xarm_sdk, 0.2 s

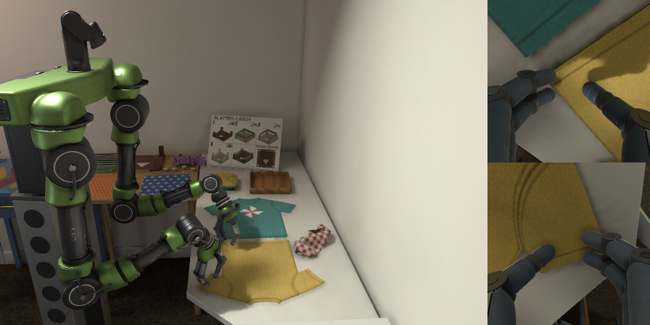R 382 -6 30, 0 0 -100, -64 -77 0, 27, tips 0 -23 145, 12 22 146, -12 22 146. L 412 229 31, 0 0 -100, 85 -53 0, 27, tips 0 23 146, 12 -21 147, -12 -21 147. Base. Camera 594 -1108 914, -8 92 -38, 100 9 0
right.set_servo_cartesian([382.1, -6.0, 30.5, 179.9, 0.0, -40.1])
right.set_gripper_position(183)
right.move_thumb(0.0, -22.6, 145.3)
right.move_index(11.5, 21.7, 146.2)
right.move_middle(-11.5, 21.7, 146.2)
left.set_servo_cartesian([412.2, 228.7, 30.9, -180.0, -0.2, 57.7])
left.set_gripper_position(184)
left.move_thumb(0.0, 23.1, 145.7)
left.move_index(11.5, -21.4, 146.5)
left.move_middle(-11.5, -21.4, 146.5)
base.move(0.0, 0.0, 0.0)

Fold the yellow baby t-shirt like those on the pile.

right.set_servo_cartesian([381.9, -5.6, 23.9, 179.7, 0.3, -40.0])
right.set_gripper_position(187)
right.move_thumb(0.0, -22.9, 145.4)
right.move_index(11.5, 22.0, 146.3)
right.move_middle(-11.5, 22.0, 146.3)
left.set_servo_cartesian([412.2, 229.4, 25.2, -180.1, -0.2, 57.7])
left.set_gripper_position(186)
left.move_thumb(0.0, 23.0, 145.1)
left.move_index(11.5, -21.7, 146.6)
left.move_middle(-11.5, -21.7, 146.6)
